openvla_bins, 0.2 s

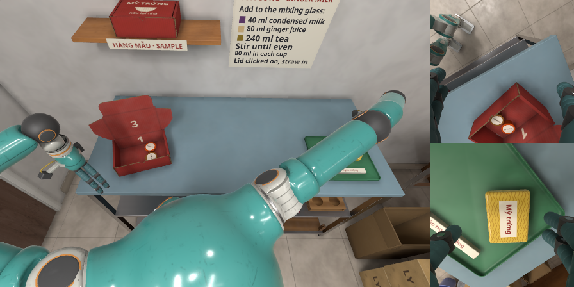R 632 -16 952, -1 59 81, 65 -61 46, 97, tips 0 -58 146, 12 57 147, -12 57 147. L -417 105 693, -1 60 80, -84 -44 32, 126, tips 0 75 146, 12 -74 146, -12 -74 147. Base. Camera 833, 2 -60 -80

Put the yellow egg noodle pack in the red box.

128 128 128 128 128 128 198 128 128 128 128 128 128 128 128 128 128 128 128 128 128 128 255 128 128 128 128 128 128 128 128 128 123 117 128
